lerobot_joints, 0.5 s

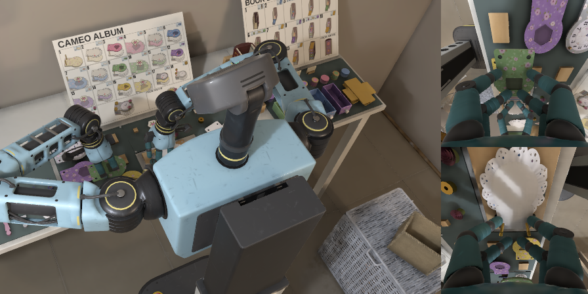R joints 87 18 -107 108 -98 63 91, 361 37 47, 0 18 -98, -100 0 1, 37, tips 19 -26 131, 19 28 132, -19 11 127, -19 -11 127. L joints 98 69 -111 131 -91 67 60, 359 189 97, 0 -21 -98, 100 -1 0, 37, tips 19 26 131, 19 -27 132, -19 -11 127, -19 12 127. Torso joints 691. Base. Camera -371 351 1204, 48 -36 -80, -46 -88 12
{"right_j1.pos": 87.4, "right_j2.pos": 18.0, "right_j3.pos": -107.4, "right_j4.pos": 107.8, "right_j5.pos": -98.3, "right_j6.pos": 63.1, "right_j7.pos": 91.5, "right_grip.pos": 33, "right_thumb_x.pos": 18.6, "right_thumb_y.pos": -26.0, "right_thumb_z.pos": 130.9, "right_index_x.pos": 18.6, "right_index_y.pos": 27.6, "right_index_z.pos": 131.5, "right_middle_x.pos": -18.6, "right_middle_y.pos": 11.3, "right_middle_z.pos": 127.1, "right_ring_x.pos": -18.6, "right_ring_y.pos": -11.4, "right_ring_z.pos": 126.9, "left_j1.pos": 98.0, "left_j2.pos": 68.8, "left_j3.pos": -111.4, "left_j4.pos": 130.8, "left_j5.pos": -90.9, "left_j6.pos": 67.1, "left_j7.pos": 59.8, "left_grip.pos": 33, "left_thumb_x.pos": 18.6, "left_thumb_y.pos": 26.3, "left_thumb_z.pos": 131.1, "left_index_x.pos": 18.6, "left_index_y.pos": -27.2, "left_index_z.pos": 131.6, "left_middle_x.pos": -18.6, "left_middle_y.pos": -11.3, "left_middle_z.pos": 126.8, "left_ring_x.pos": -18.6, "left_ring_y.pos": 11.7, "left_ring_z.pos": 127.1, "t1.pos": 690.9, "forward.pos": 0.0, "left.pos": 0.0, "turn_left.pos": 0.0}

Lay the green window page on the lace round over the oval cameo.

{"right_j1.pos": 87.4, "right_j2.pos": 18.0, "right_j3.pos": -107.3, "right_j4.pos": 107.8, "right_j5.pos": -98.3, "right_j6.pos": 63.1, "right_j7.pos": 91.5, "right_grip.pos": 100, "right_thumb_x.pos": 18.7, "right_thumb_y.pos": -64.5, "right_thumb_z.pos": 131.4, "right_index_x.pos": 18.6, "right_index_y.pos": 64.2, "right_index_z.pos": 131.4, "right_middle_x.pos": -18.6, "right_middle_y.pos": 63.2, "right_middle_z.pos": 132.2, "right_ring_x.pos": -18.6, "right_ring_y.pos": -63.2, "right_ring_z.pos": 132.1, "left_j1.pos": 98.0, "left_j2.pos": 68.9, "left_j3.pos": -111.4, "left_j4.pos": 130.8, "left_j5.pos": -90.9, "left_j6.pos": 67.1, "left_j7.pos": 59.8, "left_grip.pos": 20, "left_thumb_x.pos": 18.6, "left_thumb_y.pos": 15.0, "left_thumb_z.pos": 128.3, "left_index_x.pos": 18.6, "left_index_y.pos": -10.3, "left_index_z.pos": 126.6, "left_middle_x.pos": -18.6, "left_middle_y.pos": -11.0, "left_middle_z.pos": 126.7, "left_ring_x.pos": -18.6, "left_ring_y.pos": 11.1, "left_ring_z.pos": 126.7, "t1.pos": 690.9, "forward.pos": -0.1, "left.pos": 0.0, "turn_left.pos": 0.0}
